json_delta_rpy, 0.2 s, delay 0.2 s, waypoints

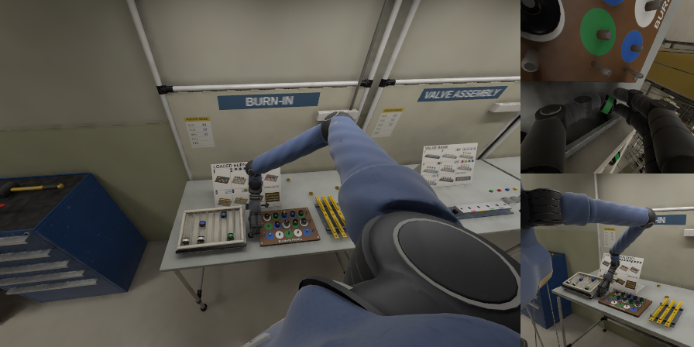R 578 -341 33, -45 39 -80, -80 22 56, 22, tips 0 -23 176, 15 20 177, -15 24 179. Base. Camera 126 -59 890, 62 -45 -64, -59 -81 0

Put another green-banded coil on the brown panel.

{"arm": {"position": {"x": 7.7, "y": -2.9, "z": 4.1}, "rotation": {"roll": -10.5, "pitch": -11.5, "yaw": 1.1}, "grip": 0.29, "thumb": {"thumb_x": 0.0, "thumb_y": -14.5, "thumb_z": 1.5}, "index": {"index_x": 0.0, "index_y": 9.2, "index_z": 1.1}, "middle": {"middle_x": 0.0, "middle_y": 5.4, "middle_z": -0.7}}}
